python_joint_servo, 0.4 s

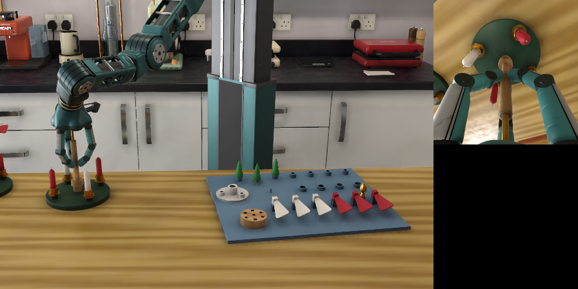R joints -14 48 46 -37 -111 -70, 589 65 99, 0 0 -100, 24 97 0, 9, tips 0 -13 151, 11 6 152, -12 7 151. Torso joints 773. Base. Camera 1216 1168 600, -68 -65 -35, -69 72 1
arm.servo_j([-0.248, 0.844, 0.795, -0.650, -1.931, -1.222])
arm.gripper.move(0.009)
arm.move_thumb(0.000, -0.013, 0.151)
arm.move_index(0.011, 0.006, 0.152)
arm.move_middle(-0.012, 0.007, 0.151)
torso.move(0.773)
base.move(0.000, 0.000, 0.000)

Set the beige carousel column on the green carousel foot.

arm.servo_j([-0.261, 0.645, 1.184, -0.681, -1.649, -1.879])
arm.gripper.move(0.015)
arm.move_thumb(0.000, -0.016, 0.152)
arm.move_index(0.013, 0.008, 0.152)
arm.move_middle(-0.014, 0.008, 0.151)
